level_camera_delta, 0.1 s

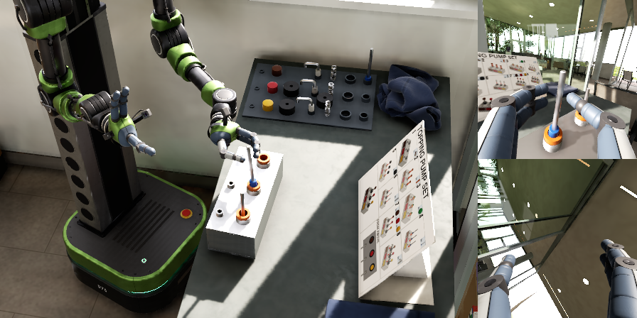R -264 1042 1147, 43 -69 -57, -42 -72 56, 126, tips 0 -75 146, 12 74 147, -12 74 147. L -15 1331 1324, 56 -5 -83, -83 -1 -56, 28, tips 0 23 145, 12 -22 146, -12 -21 146. Base. Camera 1551, -2 71 70, 100 3 0

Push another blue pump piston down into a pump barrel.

R500500500t500500500i500500500m500500500 L494481509491500495499t500500500i500500500m500500500 B500500500
